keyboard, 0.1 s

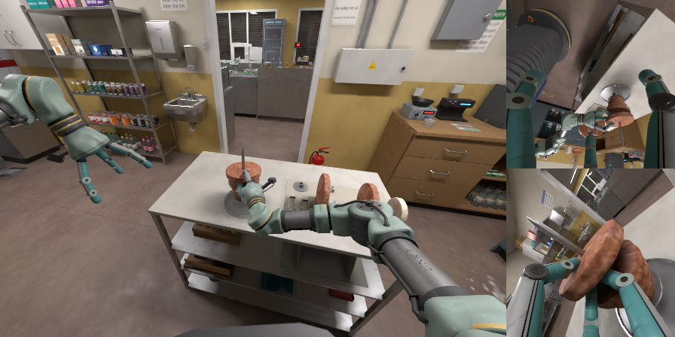R -30 461 590, -26 5 96, 13 99 -2, 16, tips 0 -25 145, -2 9 143, -12 8 142. L -374 317 411, 38 93 1, -63 25 73, 142, tips 0 82 147, 71 -41 147, -71 -41 147. Base. Camera 649, 0 57 82, 100 0 0

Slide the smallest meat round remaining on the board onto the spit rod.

R> d1 s1 thumb 0 -1 0 index 2 1 0 middle -2 1 0
